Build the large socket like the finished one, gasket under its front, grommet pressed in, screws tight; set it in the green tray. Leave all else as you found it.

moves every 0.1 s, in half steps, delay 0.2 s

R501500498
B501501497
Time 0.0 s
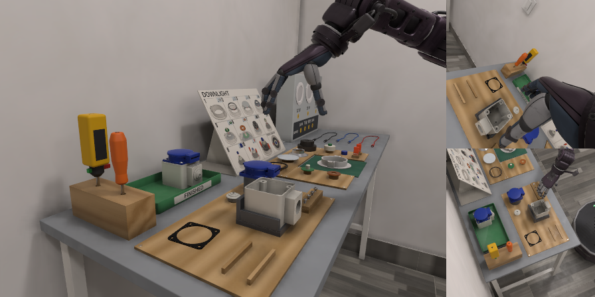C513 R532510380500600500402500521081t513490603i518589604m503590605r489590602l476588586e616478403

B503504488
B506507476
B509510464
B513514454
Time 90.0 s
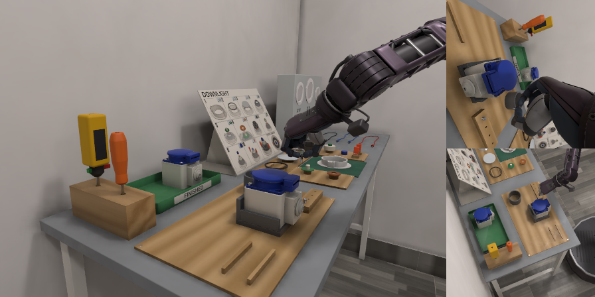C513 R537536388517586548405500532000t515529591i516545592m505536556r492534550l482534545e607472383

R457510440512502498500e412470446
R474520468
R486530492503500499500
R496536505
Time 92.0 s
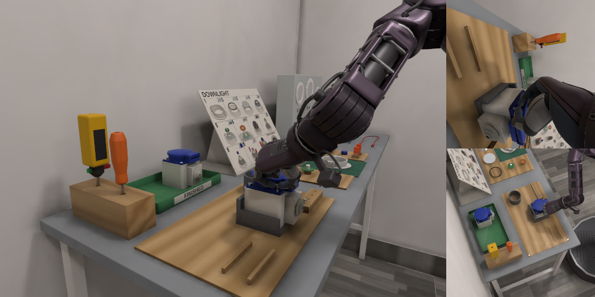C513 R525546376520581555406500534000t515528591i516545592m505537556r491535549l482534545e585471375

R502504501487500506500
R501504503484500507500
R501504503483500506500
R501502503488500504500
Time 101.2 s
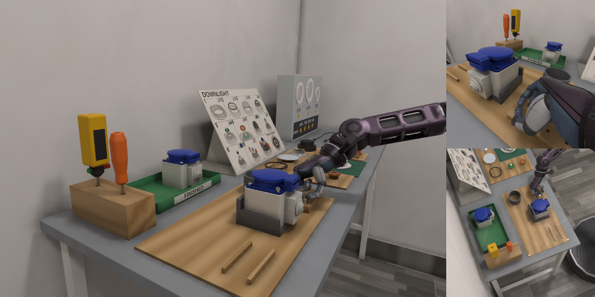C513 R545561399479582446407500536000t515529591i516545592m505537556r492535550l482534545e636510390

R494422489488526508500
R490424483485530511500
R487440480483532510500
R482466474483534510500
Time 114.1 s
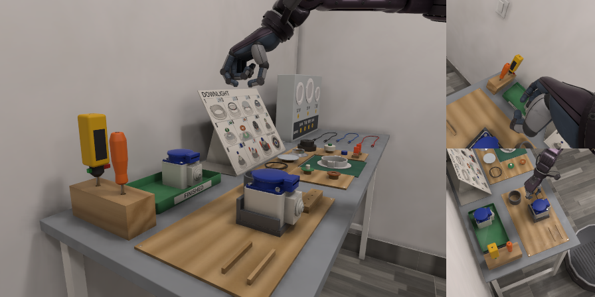C513 R509501389492598484406498535009t514524591i515555591m505536562r492534556l482533550e602464385

R545502527501508498500 B502505520
R542500523500508500500 B502504519
R540498524500508500500 B502504519
R538498524501508498500 B502504517
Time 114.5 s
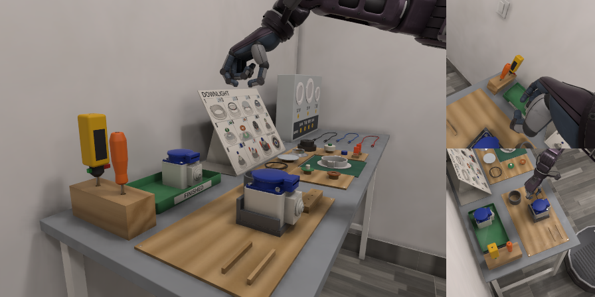C513 R509501388492598484406498534009t514524591i515555591m505536562r492534556l482533550e599476385

R535500520501508498500 B502504516
R532500517501506498500 B501504515
R532500517500506500500 B501504515
R530500516500506500500 B501503513
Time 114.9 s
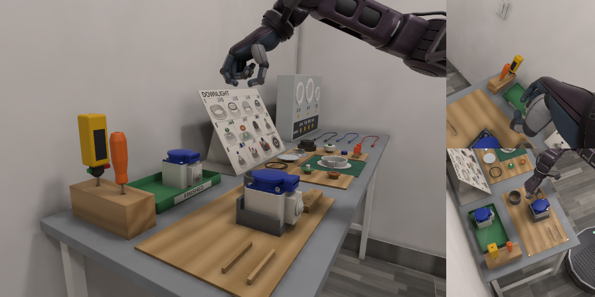C513 R509501388492598484406498535009t514524591i515555591m505536562r492534556l482533550e595486384

R526500515500506500500e516520493 B501503512
R523500513e517504494 B501503511
R520498510503504499500e519498495 B501502509
R516498509e517496496 B501501507
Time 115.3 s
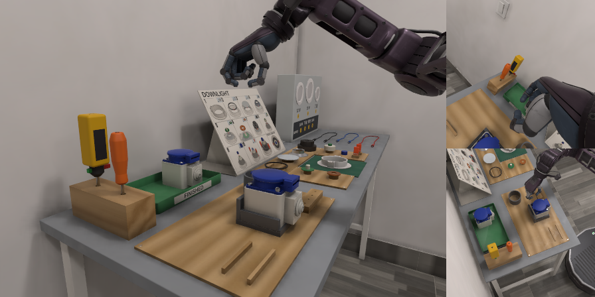C513 R509501388492598484406498534009t514524591i515555591m505536562r492534556l482533550e593491383

R514500508500504500500e512498496 B501501507
R510500506e512500496 B501502506
R507498503 B500501504
R504498500
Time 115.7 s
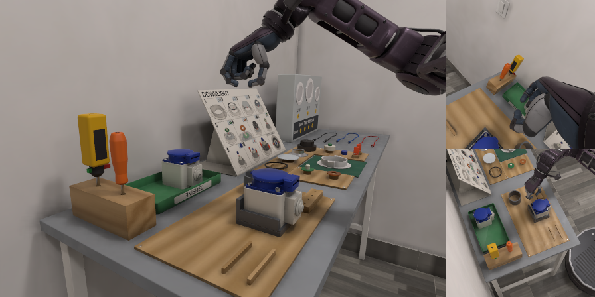C513 R509501388492598484406498534009t514524591i515555591m505536562r492534556l482533550e593491382

B500500501
R502500501
hold
hold
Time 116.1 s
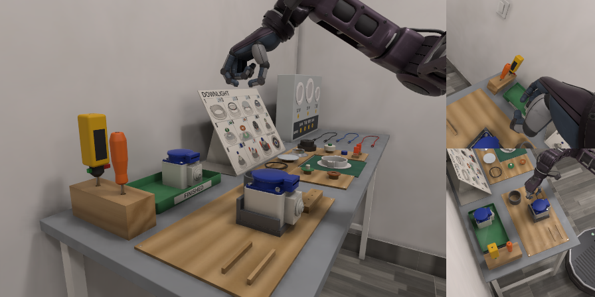C513 R510501388492598484406498534009t514524591i515555591m505536562r492534556l482533550e593491382

hold
R465500497503502499500
R426504496505506498500
R395506495506508496500
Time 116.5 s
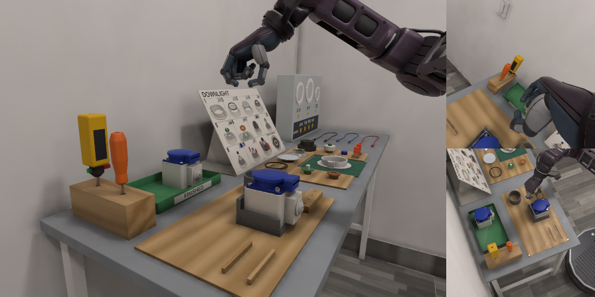C513 R509501388492598484406498534009t514524591i515555591m505536562r492534556l482533550e592489382

R384506493506508496500
R380506493508508497500
R377506494508510497500
R377506494508510497500
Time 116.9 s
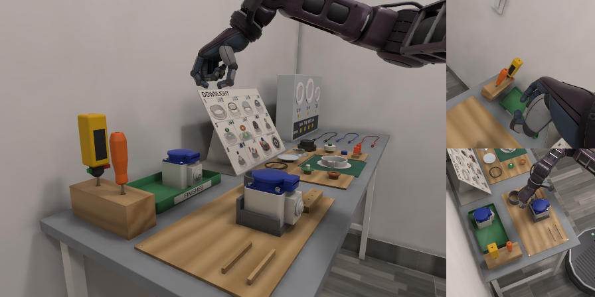C513 R489502388495599488408500538009t514524591i515555591m505536562r492534556l482533550e576472385

R377504494507510498500
R378504493507508498500
R378506493507510498500
R380506493510510497500e373482445
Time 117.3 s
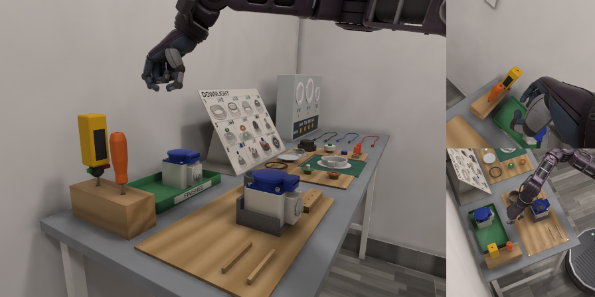C513 R465503388497600493410500544009t514524591i515555591m505536562r492534556l482533550e552462381

R384504495510508497500e374496437
R399502494507506498500e390506437
R421502494504506500500
R456500498
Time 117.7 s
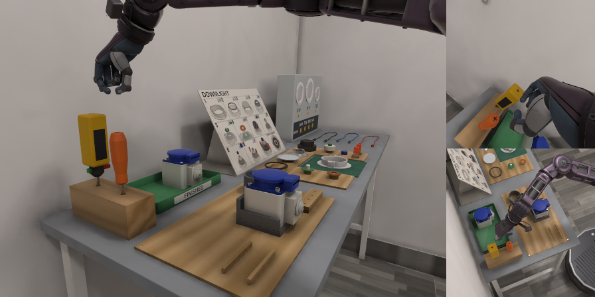C513 R442504387500600498413501549009t514524591i515555591m505536562r492534556l482533550e527460369

hold
R501498498
hold
hold
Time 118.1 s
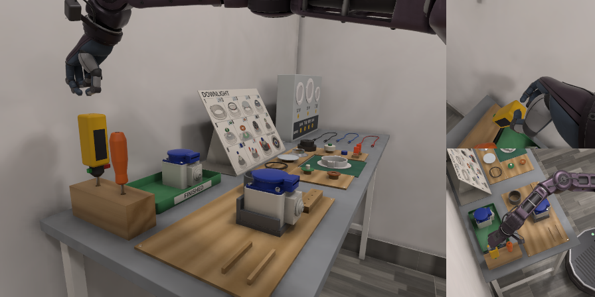C513 R433505387500600499414500551009t514524591i515555591m505536562r492534556l482533550e521462365

Rt500500501i500501502m500500501
Rt500495507i499508509m500500508r500500503l500500501
Rt500482513i500520513m499511528r499502521l501498512
Rt500472512i502528510m498535540r497523542l499508532
